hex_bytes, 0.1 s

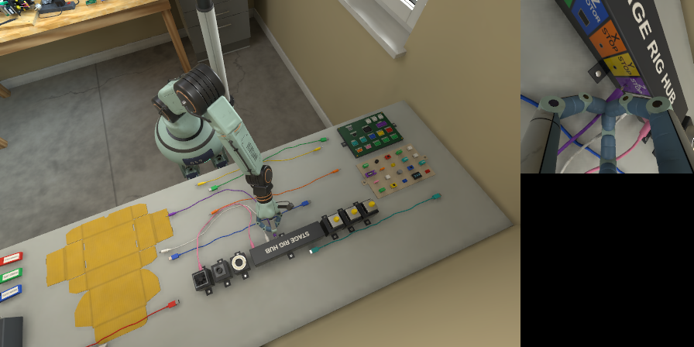R 6 985 233, 18 79 -58, -70 -31 -64, 0, tips 0 -9 133, 4 3 130, -7 6 134. Base. Camera 1019, -4 90 44, 100 4 0

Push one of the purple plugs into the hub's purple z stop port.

800800800800800800EAE800800800800800800800800800800800800
